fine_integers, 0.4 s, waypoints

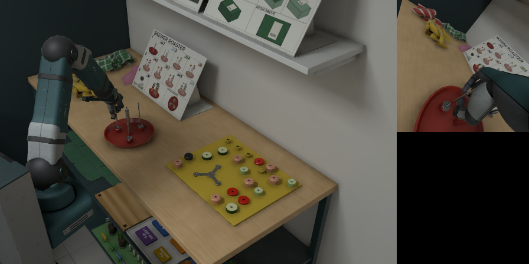R 569 257 88, 6 3 -100, 90 43 6, 7, tips 18 31 106, 18 63 108, 6 43 74. Base. Camera -461 -941 1081, 66 49 -57, 60 -80 0
56922,25708,8839,16638,26240,823,683,1767,3128,10642,1784,6299,10772,638,4324,7377,0,0,0

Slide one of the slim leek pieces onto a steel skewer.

56854,25693,18281,16644,26216,818,700,1768,3137,10677,1850,6327,10773,636,4333,7398,2,1,1
